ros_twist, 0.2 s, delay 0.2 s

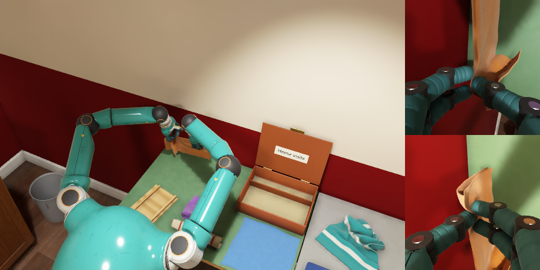R 684 -13 157, 47 0 -88, -88 0 -47, 0, tips 0 -5 146, 12 7 147, -12 7 147. L 681 127 156, 47 0 -88, -88 0 -47, 0, tips 0 8 143, 12 -7 145, -12 -7 145. Base. Camera -461 -559 1336, 68 32 -66, 43 -90 0

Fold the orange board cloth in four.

right_twist: {linear: {x: 0.005, y: -0.002, z: -0.005}, angular: {x: 0.00, y: 0.00, z: 0.00}}
right_gripper: {position: 0.000}
right_thumb: {thumb_x: 0.000, thumb_y: 0.000, thumb_z: 0.000}
right_index: {index_x: 0.000, index_y: 0.000, index_z: 0.000}
right_middle: {middle_x: 0.000, middle_y: 0.000, middle_z: 0.000}
left_twist: {linear: {x: 0.004, y: 0.000, z: -0.005}, angular: {x: 0.03, y: 0.00, z: -0.05}}
left_gripper: {position: 0.000}
left_thumb: {thumb_x: 0.000, thumb_y: 0.000, thumb_z: 0.000}
left_index: {index_x: 0.000, index_y: 0.000, index_z: 0.000}
left_middle: {middle_x: 0.000, middle_y: 0.000, middle_z: 0.000}
cmd_vel: {linear: {x: 0.000, y: 0.000}, angular: {z: 0.00}}
